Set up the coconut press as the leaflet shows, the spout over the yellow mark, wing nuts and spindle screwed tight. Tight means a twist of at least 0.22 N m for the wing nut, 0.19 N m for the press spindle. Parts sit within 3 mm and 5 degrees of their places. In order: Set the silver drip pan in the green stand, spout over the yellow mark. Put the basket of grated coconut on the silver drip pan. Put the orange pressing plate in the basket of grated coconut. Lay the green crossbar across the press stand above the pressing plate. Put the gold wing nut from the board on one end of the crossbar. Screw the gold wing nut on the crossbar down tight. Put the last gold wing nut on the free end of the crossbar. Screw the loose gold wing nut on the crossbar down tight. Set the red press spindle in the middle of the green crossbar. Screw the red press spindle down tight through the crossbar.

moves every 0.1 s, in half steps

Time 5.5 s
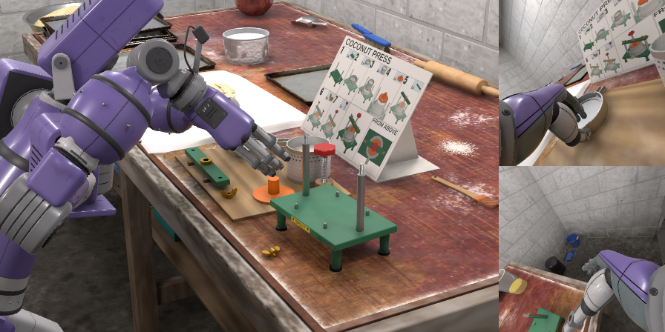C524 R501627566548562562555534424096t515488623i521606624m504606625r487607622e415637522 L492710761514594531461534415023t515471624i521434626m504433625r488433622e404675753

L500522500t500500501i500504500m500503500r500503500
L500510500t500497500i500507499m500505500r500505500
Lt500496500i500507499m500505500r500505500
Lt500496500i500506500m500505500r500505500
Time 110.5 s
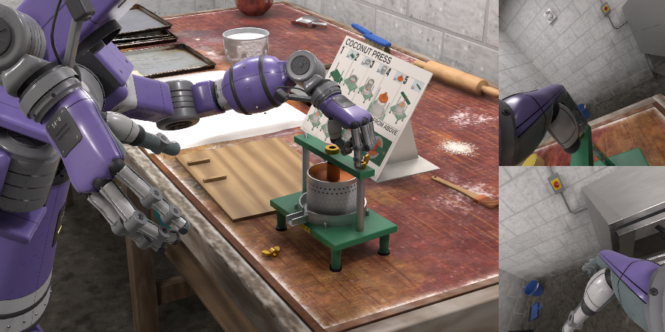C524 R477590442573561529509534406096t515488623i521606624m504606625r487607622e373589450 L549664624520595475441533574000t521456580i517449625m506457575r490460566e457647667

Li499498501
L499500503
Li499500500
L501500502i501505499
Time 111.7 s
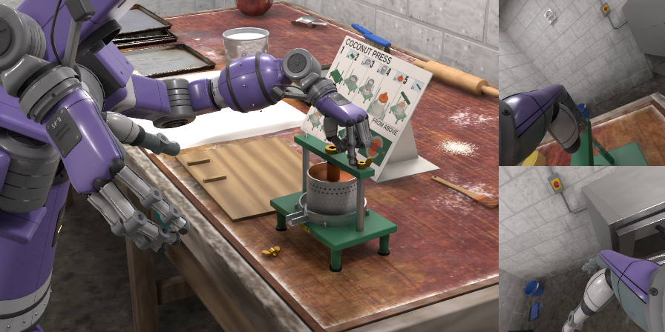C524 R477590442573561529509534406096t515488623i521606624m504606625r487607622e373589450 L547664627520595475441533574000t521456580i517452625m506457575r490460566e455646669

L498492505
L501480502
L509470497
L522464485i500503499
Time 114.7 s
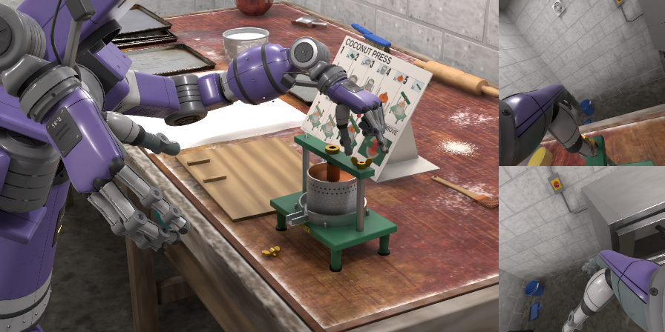C524 R477590442573561529509534406096t515488623i521606624m504606625r487607622e373589450 L553656623521595478430530565047t516496625i515410626m506457575r490460566e461644667

L499500503502460510500t500488500i500506499
L499502503502458510500t500487500i500512500
L499500503502458510500t500490500i500513500
L499500503502458510500t500491500i500512500
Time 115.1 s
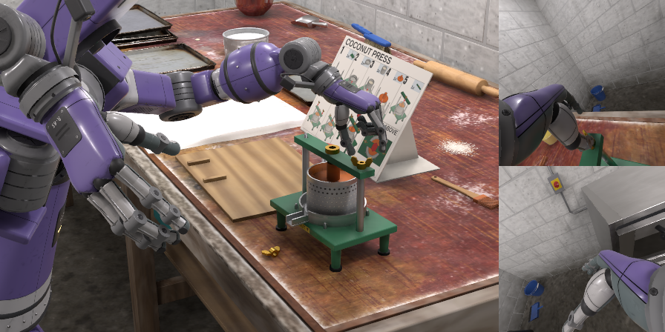C524 R477590442573561529509534406096t515488623i521606624m504606625r487607622e373589450 L553656624519597485413524542028t515482625i515421625m506457575r490460566e459642669

L499498503502458510500t500492500i500512500
L499500503502456510500t500491500i500511500
L499500503502456510500t501492498i501510498m500500499r500500499
L501502502502458510500t500499500i500501500m500499500r500500499
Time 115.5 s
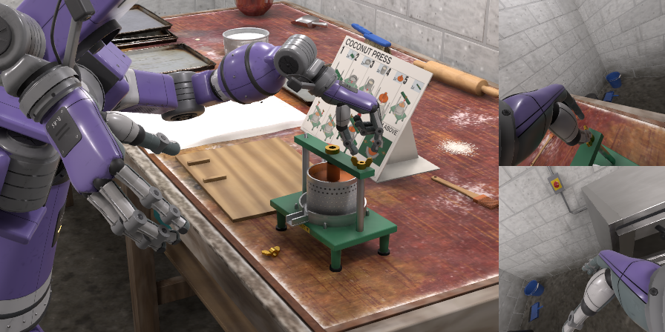C524 R477590442573561529509534406096t515488623i521606624m504606625r487607622e373589450 L552656625516598491402517514011t515471624i515435625m506457574r490460566e461642667

L501502502502458510500t500497499i500503499m500499500
L499500503502458510500t501484495i502516495m500500498r500500498
L499500503502456510500t500500501i500500501m500501500r500500501
L501500502502458510500t500497499i500502500r500500501
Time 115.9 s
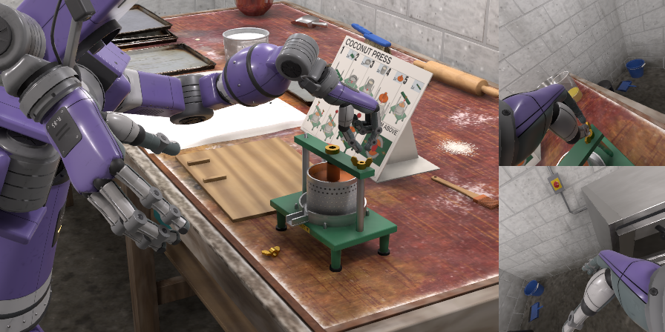C524 R477590442573561529509534406096t515488623i521606624m504606625r487607622e373589450 L552656626511599496402510484000t516462622i517444623m506456573r490460565e466643663

L501500502502458510500t499509503i498491503m500500501
L500502504502458510500
L500500504502458510500
L501500502502462510500
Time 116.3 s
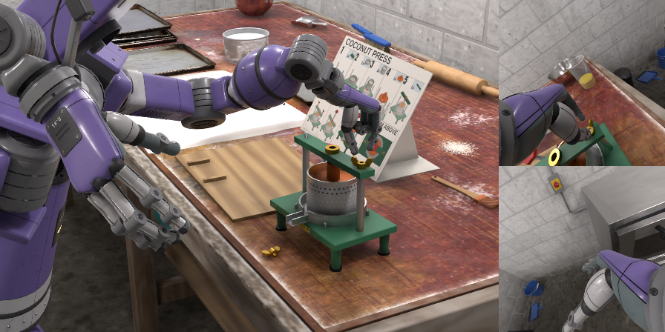C524 R477590442573561529509534406096t515488623i521606624m504606625r487607622e373589450 L552656627505600498411504455009t515470625i515436626m506456574r490460566e473643657

L501500502503466509500
L501502502502476506500e520490484
L501502502501484504500
hold
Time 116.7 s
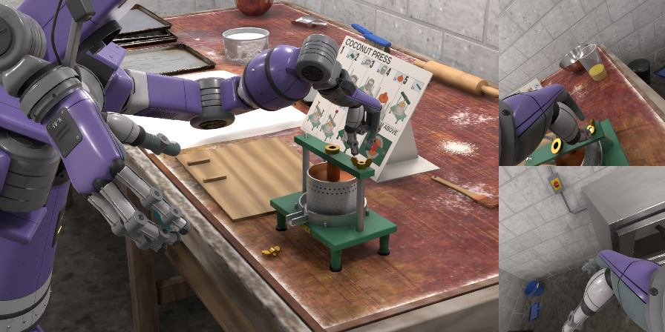C524 R477590442573562529509534406096t515488623i521606624m504606625r487607622e373589450 L552657627500600500421500439010t515471625i515436626m506456574r490460566e477641653

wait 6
L499500498
hold
hold
hold
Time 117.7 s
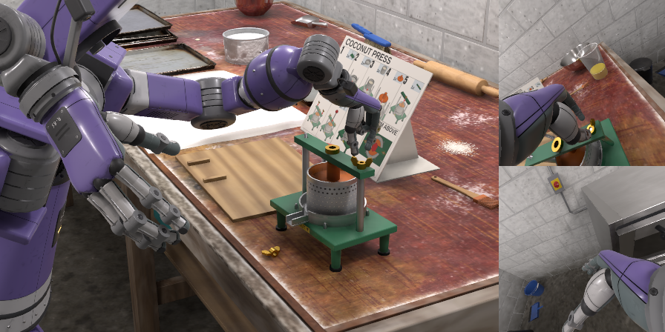C524 R477590442573561529509534406096t515488623i521606624m504606625r487607622e373589450 L551657627500600500421500439010t515471625i515436626m506456574r490460566e477641653

L500514500
L500528500
L500534500
L500528500500506500500
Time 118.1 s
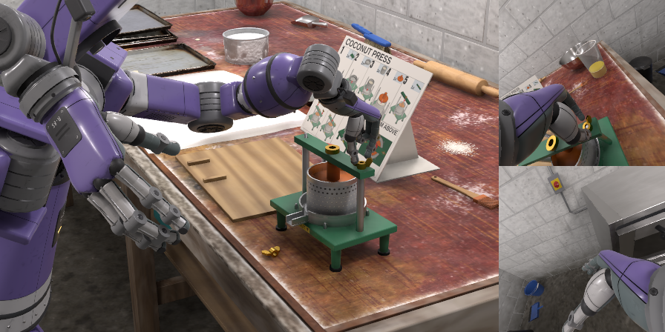C524 R477590442573561529509534406096t515488623i521606624m504606625r487607622e373589450 L552662627500600500421500439010t515471625i515436626m506456574r490460566e476644653

L500516500500538500500
L500506500500572500500
L499500503500590500500
L498500501498594501500
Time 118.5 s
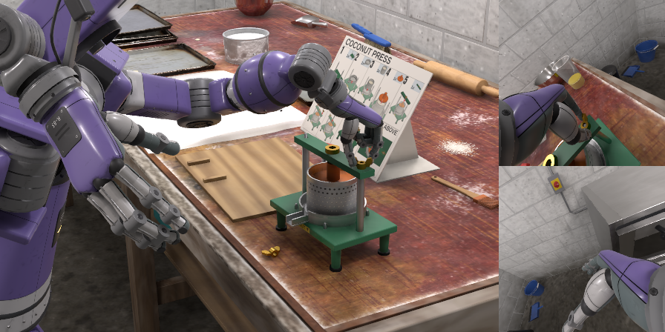C524 R476590442573561529509534406096t515488623i521606624m504606625r487607622e373589450 L551663627499600501401500484011t516471625i515435626m506456574r490460566e470643660

L500500500498596501500
L500498500497596499500t499499499i500501499
L500498500497594499500i500502499
L502498499497590499500t498499499
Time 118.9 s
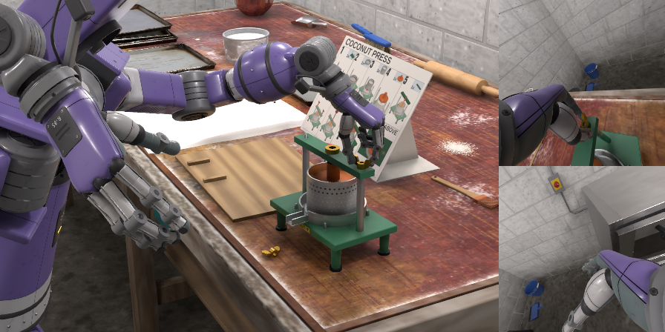C524 R477590442573561529509534406096t515488623i521606624m504606625r487607622e373589450 L551663627499600500413499549011t518471624i515434626m506456574r490460566e466641664

L501498497499558498500t496499499
L499498496499524498500
Lt496494499i501506499m500500499r500500499
Lt497489497i502511497m500500497r500500497
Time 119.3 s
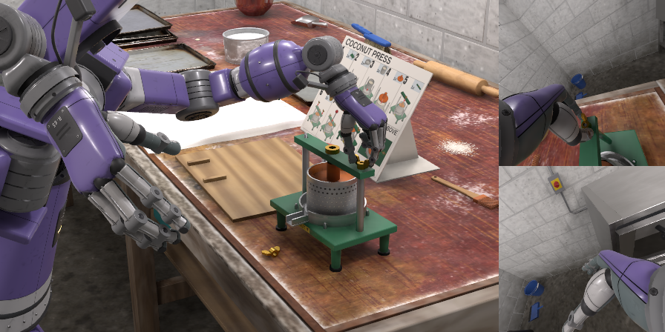C524 R477590442573561529509534406096t515488623i521606624m504606625r487607622e373589450 L552663627500600500422500563011t520471624i515434626m506456573r490460565e468640663

L499498496t497484495i503516495
Lt497486496i503514496m500500497r500500497
L499498496500508500500t496490498i502512497m500500497r500500497
L497498497501548502500i502511497m500500497
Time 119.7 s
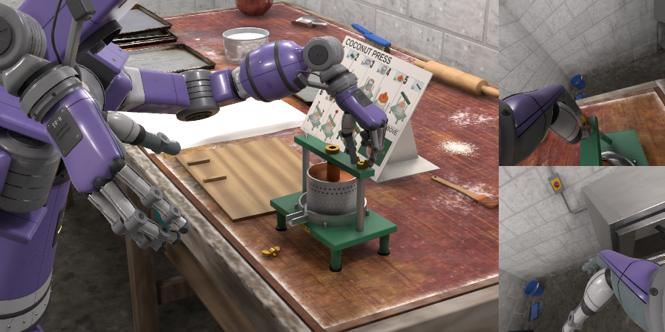C524 R477590442573561529509534406096t515488623i521606624m504606625r487607622e373589450 L552663627500600500425500566006t521467624i515436625m506456569r490460561e468640663

L497498497501582502500t495493498i502510497m500500497r500500497
L498498494500570500500t494496499i501509498m500500497
Lt492498499i501507498m500500497r500499498
Lt491499500i501505499
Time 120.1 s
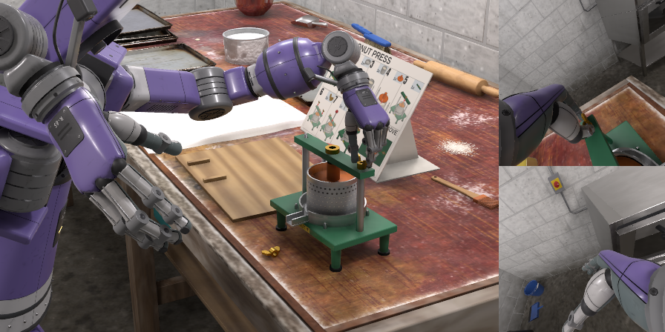C524 R477590442573562529509534406096t515488623i521606624m504606625r487607622e373589450 L552663627501600500453501589007t525468624i515435626m507456566r490459558e475638658

Lt491499500i501504499m500500501r500499500
L494498496501508502500t491500500i501503499m500500502r500500502
L494500496501534502500t491501500m500500503r500500503
L494498496501558502500m500500503r500500503
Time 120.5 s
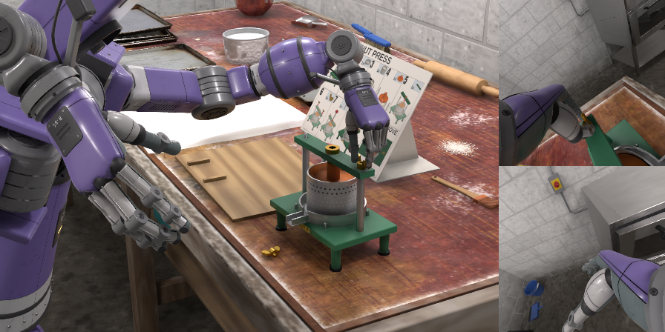C524 R477590442573561529509534406096t515488623i521606624m504606625r487607622e373589450 L552663627500600500466501594007t525467624i515434625m507456568r490459561e476637657

L493498494501550502500m500500503r500500503
Lt490500500i501505499
L490498497t489498500i501506499r500501500
Lm500500499r500500498
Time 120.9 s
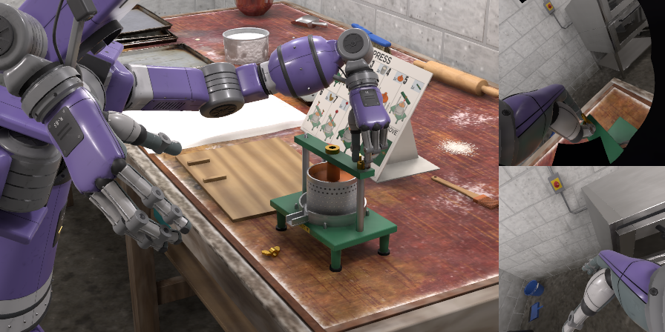C524 R477590442573562529509534406096t515488623i521606624m504606625r487607622e373589450 L553663627500600500479500598007t527467624i515434626m507456570r490459562e481634653

L490498497501504502500t492499500
L490498497501494502500t492501500i501505499m499500500r500500501
L490500497501482502500t492503500i501501499m499500502r500501503
L490500497501466502500t492505501i500499500m500500502r500501505
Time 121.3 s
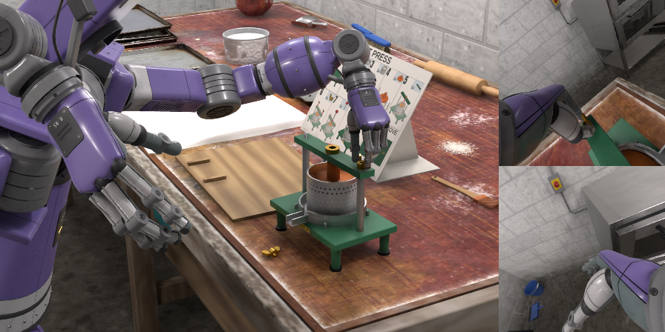C524 R477590442573562529509534406096t515488623i521606624m504606625r487607622e373589450 L552663627500600500469500595008t525469624i515435625m506457570r490460563e479635654

L493498498501456502500t491505501i500498500m500500502
L493494498500452500500t489505501m500500502e464512535
L496488500500454500500t490504500m500500502
L498468501500468500500t492502500m500500502
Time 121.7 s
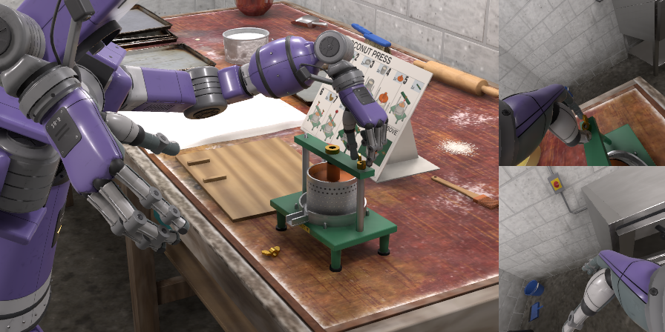C524 R476590442573561529509534406096t515488623i521606624m504606625r487607622e373589450 L551662627500600500440500580015t513474625i515432626m506457573r490460566e472638660

L500446500500484500500m500500502
L500442500
L500454500t503499500
L500474500t504498500
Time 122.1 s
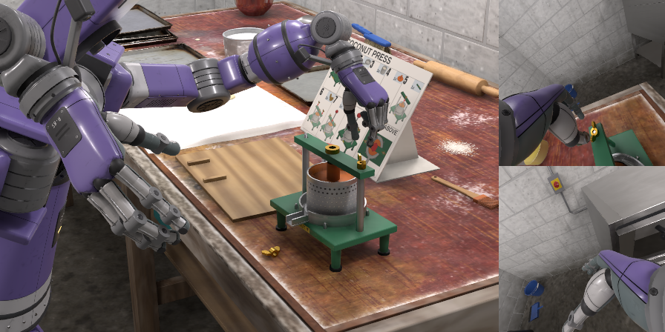C524 R477590442573561529509534406096t515488623i521606624m504606625r487607622e373589450 L552651627500600500437500578015t512474625i515433626m506457574r490460566e473634661

Lt504498500
hold
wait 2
B499502500
B496507500
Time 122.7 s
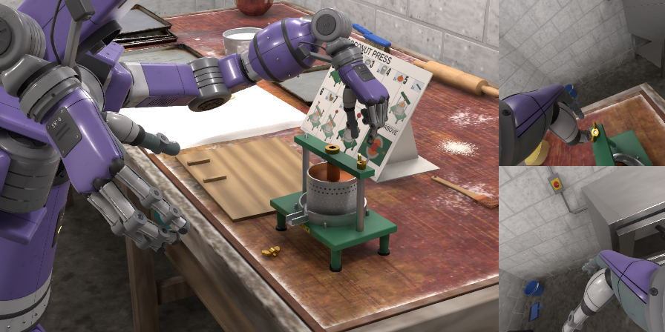C524 R477590442573561529509534406096t515488623i521606624m504606625r487607622e373589451 L551651627500600500437500578013t515473625i515433626m506457574r490460566e474634661

B492515500
B488523500
B484529500
B482533500
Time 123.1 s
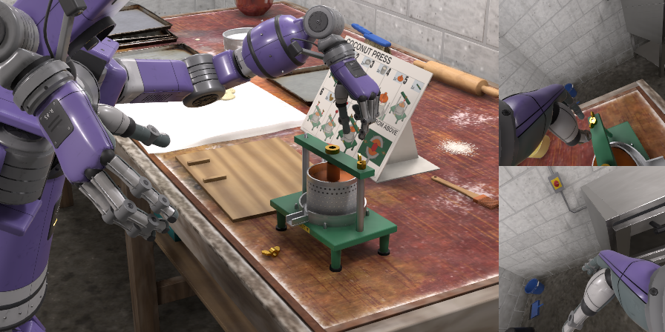C524 R472590450573561529509534406096t515488623i521606624m504606625r487607622e369589459 L547651635500600500437500578013t515473625i515433626m506457574r490460566e470634669

B481534501
B482534501
B484530500
B487525500
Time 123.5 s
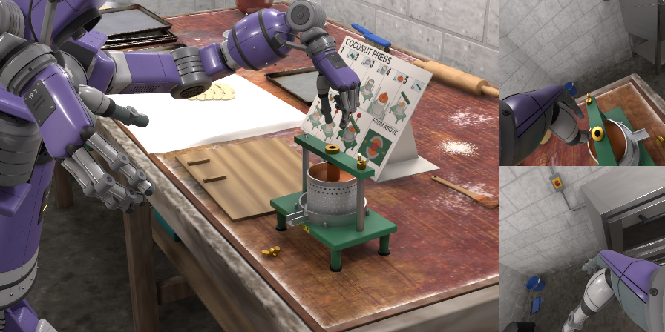C524 R465590465573561529509534406096t515488623i521606624m504606625r487607622e362589473 L540651650500600500437500578013t515473625i515433626m506457574r490460566e463634683

B489519500
B493511500
hold
hold
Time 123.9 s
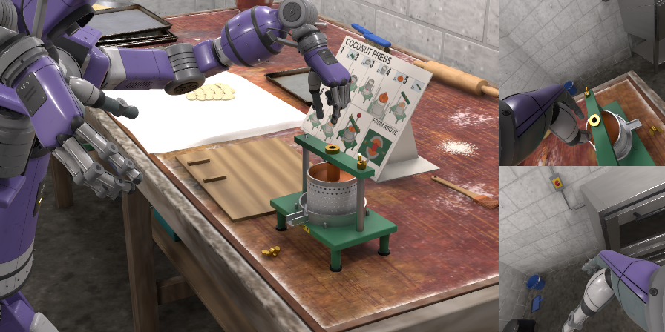C524 R462589471573561529509534406096t515488623i521606624m504606625r487607622e359589479 L537651656500600500437500578013t515473625i515433626m506457574r490460566e460634689

hold
hold
hold
hold
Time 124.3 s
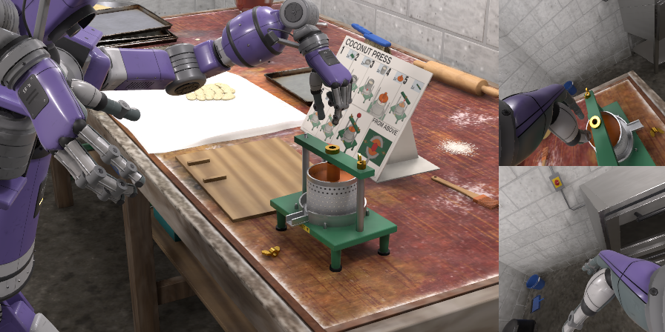C524 R463590470573561529509534406096t515488623i521606624m504606625r487607622e359589478 L537651655500600500437500578013t515473625i515433626m506457574r490460566e460634688

hold
hold
hold
hold
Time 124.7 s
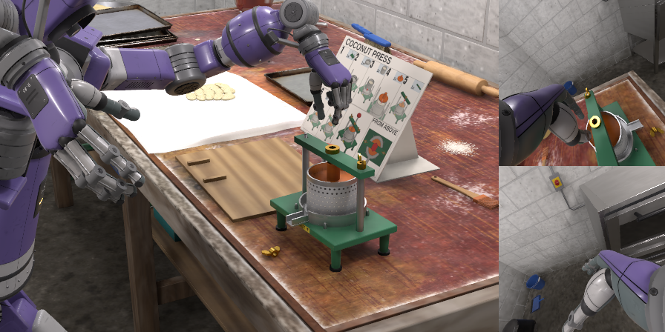C524 R463590470573561529509534406096t515488623i521606624m504606625r487607622e359589478 L537651655500600500437500578013t515473625i515433626m506457574r490460566e460634688

L495504498499504498500t500497499i500502499
L487508494497508497500t501493498i501507498m500500499r500500499
L473518491495516491500t500497500i500502500m500499500r500499500
L461526487493526486500t501494499i501506499m500500499r500500499
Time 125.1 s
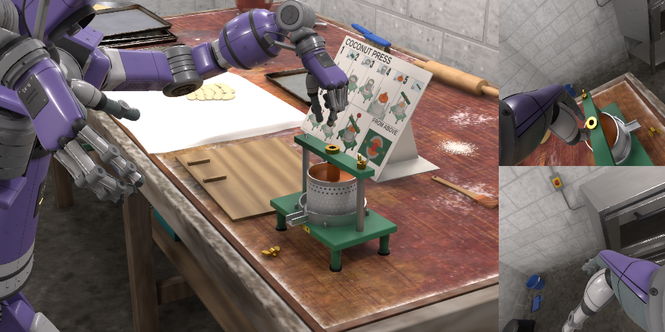C524 R463590470573561529509534406096t515488623i521606624m504606625r487607622e359589478 L535652654503600498442503581006t515468624i516437624m506457574r490460566e457636690

L449536483489534483500t501489497i502511497m500500497r500500497
L443540478489538481500t500504501i500498501m500500501r500500501
L440546477490540478500r500500501
L440548477491542476500i498492502r500500502
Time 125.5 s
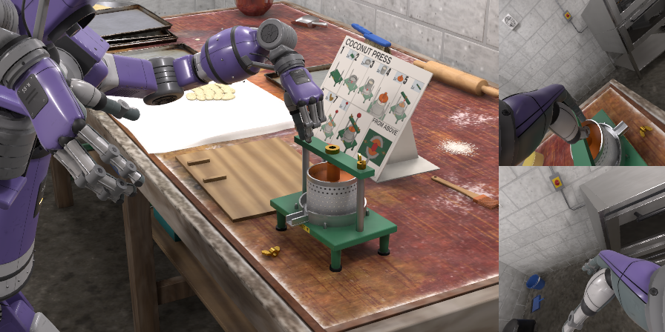C524 R463590470573561529509534406096t515488623i521606624m504606625r487607622e359589478 L524660649516598489466516593006t515468624i516438625m506457574r490460566e446643696

L441554479493542475500
L441558479493542475500t500501500
L448558481495540474500
L448564481496542472500
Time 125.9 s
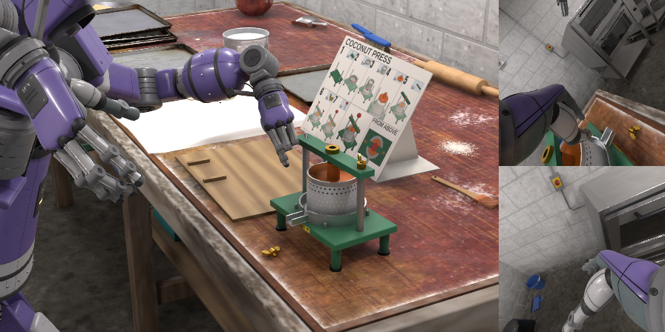C524 R463590470573561529509534406096t515488623i521606624m504606625r487607622e359589478 L513672644529593478499523597011t515471625i515435625m506456575r490460566e434649699

L453566483500540470500
L456570484501540468500
L463572486501538468500
L465576487503538467500
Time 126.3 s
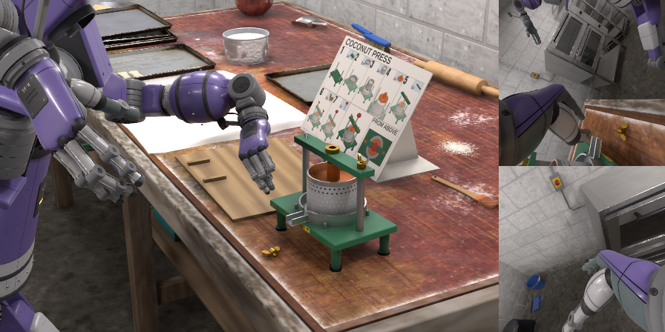C524 R463590470573561529509534406096t515488623i521606624m504606625r487607622e359589478 L504685641542585468530520593011t515471625i515435625m506456575r490460566e425655698

L469576490505536466500e471526491
L473576491505534466500e475524490
L479568495505528468500
L485556495506522475500
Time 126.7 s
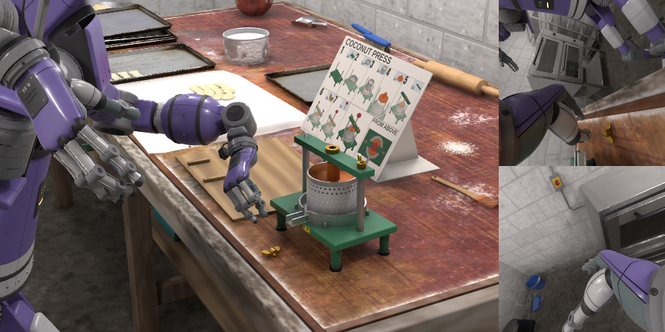C524 R463590470573561529509534406096t515488623i521606624m504606625r487607622e359589478 L499700639552575459554507584011t515471625i515435625m506456575r490460566e420661696

L490540497504516482500
L495524498502510489500
L498512501502504495500
hold
